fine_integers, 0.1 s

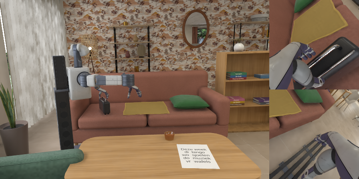R 536 -92 232, 0 0 -100, 100 0 0, 96, tips 15 -12 123, 21 106 124, 4 106 125, -13 107 122, -28 104 102. L 394 516 107, 0 0 -100, -99 16 0, 70, tips 15 -4 124, 21 -89 126, 4 -89 125, -13 -89 122, -27 -90 109. Base. Camera -220 -1830 676, 39 90 -19, 91 -41 -3
53617,-9152,23238,22200,22211,55,9600,1494,-1202,12307,2112,10564,12424,394,10633,12532,-1255,10668,12163,-2815,10435,10223,39422,51628,10690,-20355,23899,-43,6989,1536,-430,12401,2127,-8923,12557,407,-8915,12499,-1262,-8948,12187,-2705,-9017,10881,0,0,0

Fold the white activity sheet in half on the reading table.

51627,-12641,20238,22216,22212,0,9600,1492,-1200,12307,2112,10562,12425,393,10631,12533,-1256,10666,12164,-2816,10434,10224,39378,51540,12190,-20351,23902,-25,6967,1543,-430,12404,2051,-9006,12490,400,-8947,12499,-1271,-8977,12186,-2714,-9162,10836,2,3,4
